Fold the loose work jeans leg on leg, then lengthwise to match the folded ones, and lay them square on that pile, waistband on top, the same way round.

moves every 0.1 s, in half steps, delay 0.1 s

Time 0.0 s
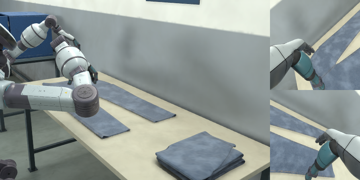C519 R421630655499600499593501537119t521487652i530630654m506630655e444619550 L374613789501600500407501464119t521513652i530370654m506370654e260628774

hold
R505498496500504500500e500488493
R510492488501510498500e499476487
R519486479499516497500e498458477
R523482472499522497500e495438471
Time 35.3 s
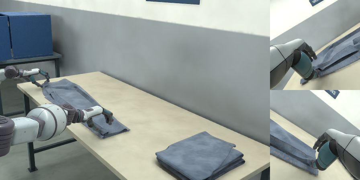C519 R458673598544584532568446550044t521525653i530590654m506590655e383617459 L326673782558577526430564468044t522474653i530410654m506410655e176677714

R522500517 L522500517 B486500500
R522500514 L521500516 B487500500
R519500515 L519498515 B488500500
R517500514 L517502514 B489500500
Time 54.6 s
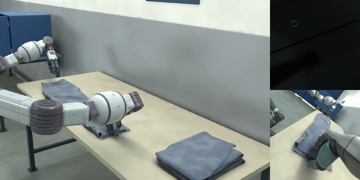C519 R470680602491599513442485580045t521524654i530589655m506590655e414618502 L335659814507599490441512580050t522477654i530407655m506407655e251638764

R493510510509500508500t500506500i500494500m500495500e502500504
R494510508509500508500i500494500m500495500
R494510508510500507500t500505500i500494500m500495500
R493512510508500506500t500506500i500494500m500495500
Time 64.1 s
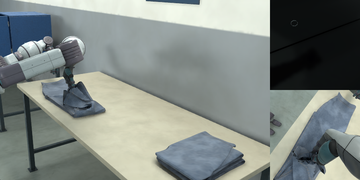C519 R395655705535580452452559565000t521544653i529563655m506562653e415578608 L336659814507599490441512580050t522477654i530407655m506407655e251638764

R477518531497500498500
R480520527496500495500e480504542
R484524521496500495500e484504532
R487524516497500498500e487506527
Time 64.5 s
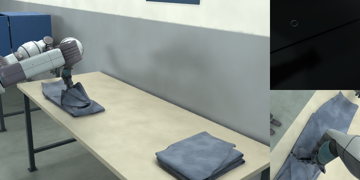C519 R391658711537578450454562563000t521544653i529563655m506562653e412580616 L335659814507599490441512580050t522477654i530407655m506407655e251638764

R494526508497500498500e491508521
R498528503e496510514
R499530502499500497500
R500532500498500499500
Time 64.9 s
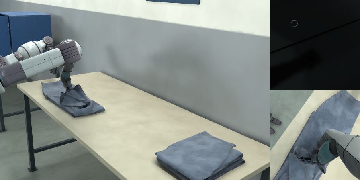C519 R390664713538576448455565561000t521544653i529563655m506562653e410581620 L335659814507599490441512580050t522477654i530407655m506407655e251638764

R500534500497498498500
R501536498
R501532498498500499500
R501524498e498506506
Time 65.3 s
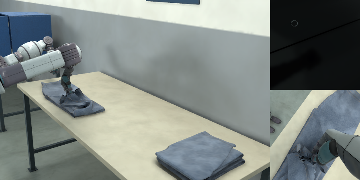C519 R390671713539575447455566560000t521544653i529563655m506562653e410585622 L335659814507599490441512580050t522477654i530407655m506407655e251638764

R501512498
hold
R500500500
R500500500498500499500
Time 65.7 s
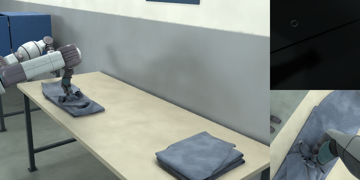C519 R390674712539575446456567560000t521544653i529563655m506562653e410586623 L335659814507599490441512580050t522477654i530407655m506407655e251638764

hold
hold
hold
hold
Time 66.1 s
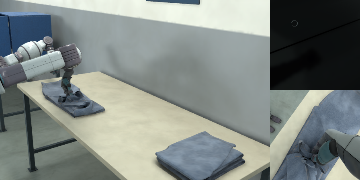C519 R390674712540574446456567560000t521544653i529563655m506562653e410586623 L335659814507599490441512580050t522477654i530407655m506407655e251638764

hold
R499500502t504531488i499480491m500494497
R498498503t503514495i500497498m500507500
R498496503t501491500i500516501m500522502
R498494503t500481500i499526500m500527502
R497492505t500477501i499525499m500521501
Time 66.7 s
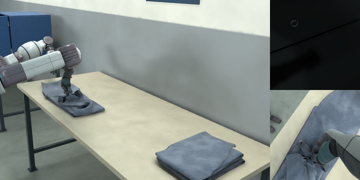C519 R390673713540574446456567559003t521546652i530568655m506570654e409586624 L335659814507599490441512580050t522477654i530407655m506407655e251638764

R496492507t500487500i500514499m500509499
R494490508502500501500t500496500i500504499
R494488508503502502500i500499500
R493484510505504503500t500501500
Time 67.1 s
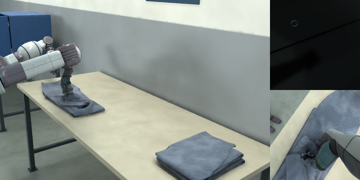C519 R389672714539574446456567560045t521525653i530591654m506590654e409586624 L335659814507599490441512580050t522477654i530407655m506407655e251638764

R492480512507506504500
R488476514508508506500
R487474516508508506500
R490472515508506506500e500486493
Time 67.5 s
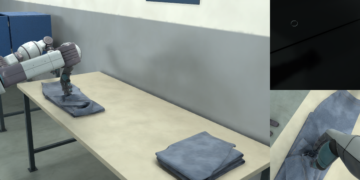C519 R387668717535578448456563565044t521526653i530590654m506590654e409585623 L335659814507599490441512580050t522477654i530407655m506407655e251638764

R493472510508508506500
R498472503511514505500
R502476497516522505500
R508472491517526507500
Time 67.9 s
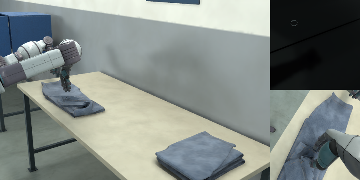C519 R385662719529582451459557571044t521526653i530590654m506590654e410582621 L335659814507599490441512580050t522477654i530407655m506407655e251638764

R508472488519526508500
R510472485520528506500e522482445
R511474483518528505500e520478441
R510474481518528505500
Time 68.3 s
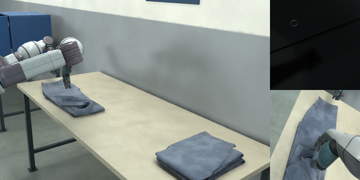C519 R386657717516589458472545585044t521526653i530590654m506590654e414579610 L336659814507599490441512580050t522477654i530407655m506407655e251638764

R510476481517528507500
R512482479519528508500
R512488479518528505500
R512490479518526502500
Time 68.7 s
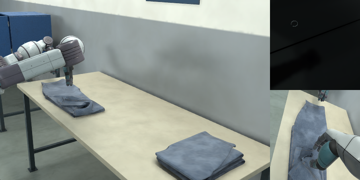C519 R388652714505595468489532594044t521526653i530590654m506590654e419577598 L335659814507599490441512580050t522477654i530407655m506407655e251638764

R510492481516524501500e508482448
R510496481516524501500
R512496479516526498500
R514496478514526497500
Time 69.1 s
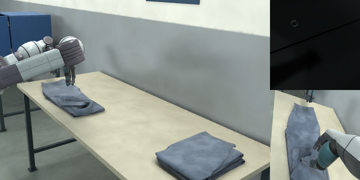C519 R390651710499598479507521598044t521526653i530590654m506590654e421574586 L335659814507599490441512580050t522477654i530407655m506407655e251638764

R515496477515524495500
R514498476517524497500
R515498474516524498500e502488453
R515500474514524497500e503494459
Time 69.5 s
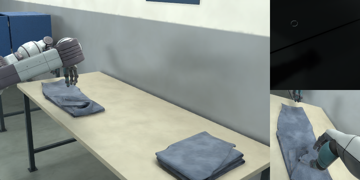C519 R393650706499600491525509596044t521526653i529590654m506590654e422572577 L335659814507599490441512580050t522477654i530407655m506407655e251638764

R514498476514524497500e508512462
R510500485508516498500e509518475
hold
hold
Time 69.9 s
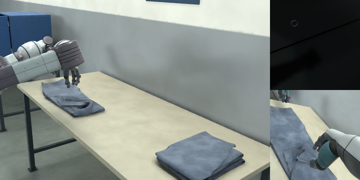C519 R396650701499600500540500592044t521526653i529590654m506590654e423573569 L335659814507599490441512580050t522477654i530407655m506407655e251638764

hold
R497508498500496500500t500501500i500499500m500499500
R496516495500492500500t500502500m500500501
R496526495500488500500t501509499i500494499m500498500
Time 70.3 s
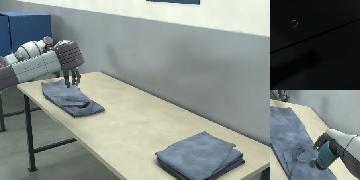C519 R395650702500600500539500592043t521526653i529590654m506590654e423573569 L335659814507599490441512580050t522477654i530407655m506407655e251638764

R495532497500484500500t500501500i500499500m500498500
R492536497500482500500t500505499i500496499m500497499
R492538497500482500500t499497500i500502500m500499500e506518499
R494538498500482500500
